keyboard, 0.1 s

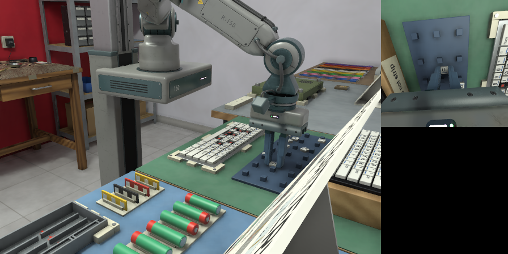R 188 303 643, 1 100 0, -82 1 57, 16. Base. Camera 324, 0 33 94, 100 -1 0

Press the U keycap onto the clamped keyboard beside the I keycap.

> r1 x2
